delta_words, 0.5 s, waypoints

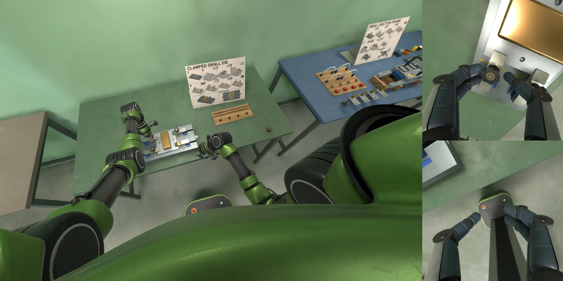R -21 846 298, 0 100 0, 100 0 -1, 41, tips 0 -30 146, 12 28 146, -12 29 147. L -386 864 440, -7 99 11, 54 14 -83, 38, tips 0 28 145, 12 -27 147, -12 -27 147. Base. Camera 957, 0 90 43, 100 0 0

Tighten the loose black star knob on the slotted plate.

R left 1 up 1 open 1t500500500i500500500m500500500 L right 2 away 4 ccw 72 open 1t500500500i500499500m500500500 B500500500
